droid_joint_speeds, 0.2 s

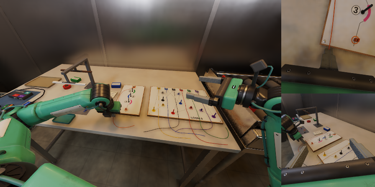R joints 44 25 -16 128 -107 72 -10, 528 -62 244, 41 89 -22, 91 -38 16, 110. L joints 51 64 -49 136 -118 101 76, 464 303 16, 33 9 -94, 26 -97 0, 0. Torso joints 518. Camera 136 29 473, 75 26 -61, 33 -94 0

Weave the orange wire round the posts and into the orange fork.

[0.00, 0.00, 0.00, 0.00, 0.00, 0.00, 0.00, 0.00, 0.03, -0.02, 0.00, 0.00, 0.02, 0.04, -0.01, 1.00, 0.000]
